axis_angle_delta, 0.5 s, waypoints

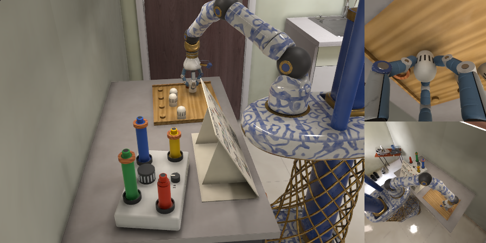R 367 -487 855, 0 0 -100, 85 53 0, 33, tips 0 -25 146, 21 13 146, -21 13 146. Base. Camera 494 1039 1552, -4 -86 -51, -100 6 -3

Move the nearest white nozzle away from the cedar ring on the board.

position: -2.2 4.3 0.4; rotation: 0.10 0.99 0.05 0.4; gripper: 1.8; thumb: 0.0 1.5 -0.6; index: -1.8 -1.1 -0.9; middle: 1.8 -1.2 -0.9
base: 0.0 0.0 0.0
